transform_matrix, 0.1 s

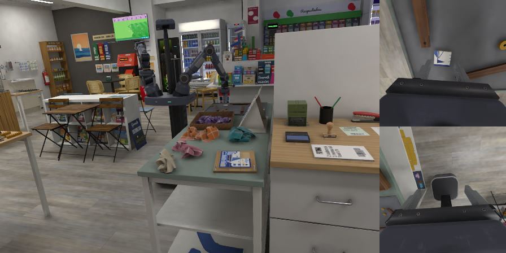R 445 4 306, 0 0 -100, 0 -100 0, 110. L -75 547 56, 0 0 -100, 99 -11 0, 57. Base. Camera 2435 1068 576, -90 -33 -28, -32 94 -8
right matrix: 1.000 0.000 -0.002 0.445 0.000 -1.000 -0.002 0.004 -0.002 0.002 -1.000 0.306; gripper: 0.110
left matrix: 0.113 0.994 0.003 -0.075 0.994 -0.113 0.000 0.547 0.000 0.003 -1.000 0.056; gripper: 0.057
base: 0.000 0.000 0.000

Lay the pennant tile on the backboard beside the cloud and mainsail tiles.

right matrix: 1.000 0.000 -0.001 0.445 0.000 -1.000 -0.002 0.005 -0.001 0.002 -1.000 0.306
left matrix: 0.118 0.993 0.002 -0.075 0.993 -0.118 -0.001 0.546 0.000 0.002 -1.000 0.047
